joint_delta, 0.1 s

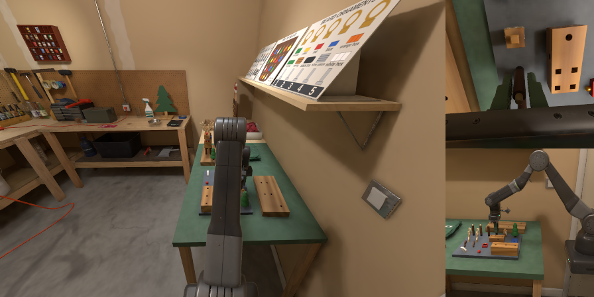R joints 6 51 70 0 59 -7, 636 -131 65, 0 0 -100, -1 100 0, 22. Torso joints 483. Base. Camera -76 -2 693, 88 -2 -47, -2 -100 0

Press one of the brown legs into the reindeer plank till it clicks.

R501500499502501500478
